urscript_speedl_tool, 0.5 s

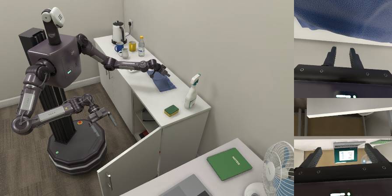R -213 926 819, 56 57 -60, 73 0 68, 110. L 202 993 1521, 65 67 36, -48 -1 88, 34. Camera 1802, 2 64 77, 100 -2 0

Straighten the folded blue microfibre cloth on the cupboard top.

speedl(in_tool([0.000, -0.001, 0.001, 0.00, 0.00, 0.00]), a=5) # right
rq_move(0) # right
speedl(in_tool([0.015, -0.163, 0.018, -0.16, -0.01, -0.14]), a=5) # left
rq_move(177) # left
